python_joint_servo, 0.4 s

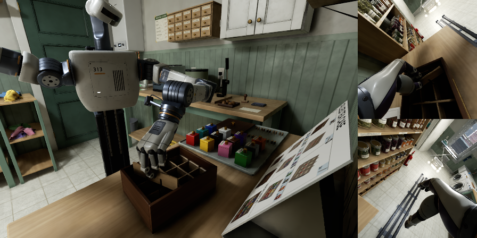R joints 146 65 -117 115 -97 114 -79, 444 -392 355, 0 0 -100, 42 -91 0, 96, tips 15 -12 123, 21 106 124, 4 106 125, -13 107 122, -28 104 102. L joints 73 26 -73 85 79 -60 -12, 606 3 101, 4 -1 -100, -41 91 -3, 1, tips 16 -38 125, 25 -54 126, 6 -53 126, -10 -42 58, -22 -41 53. Torso joints 660. Base. Camera 970 -127 376, -82 48 -32, 51 86 -1
right.servo_j([2.548, 1.126, -2.046, 2.009, -1.685, 1.994, -1.372])
right.gripper.move(0.096)
right.move_thumb(0.015, -0.012, 0.123)
right.move_index(0.021, 0.106, 0.124)
right.move_middle(0.004, 0.106, 0.125)
right.move_ring(-0.013, 0.107, 0.122)
right.move_little(-0.028, 0.104, 0.102)
left.servo_j([1.274, 0.453, -1.267, 1.481, 1.385, -1.042, -0.213])
left.gripper.move(0.001)
left.move_thumb(0.016, -0.038, 0.125)
left.move_index(0.025, -0.054, 0.126)
left.move_middle(0.006, -0.053, 0.126)
left.move_ring(-0.010, -0.042, 0.058)
left.move_little(-0.022, -0.041, 0.053)
torso.move(0.660)
base.move(0.000, 0.000, 0.000)

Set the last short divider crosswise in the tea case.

left.servo_j([1.262, 0.413, -1.226, 1.361, 1.564, -1.115, -0.577])
left.gripper.move(0.000)
left.move_thumb(0.017, -0.049, 0.122)
left.move_index(0.024, -0.049, 0.125)
left.move_middle(0.006, -0.047, 0.123)
left.move_ring(-0.011, -0.042, 0.057)
left.move_little(-0.021, -0.041, 0.053)
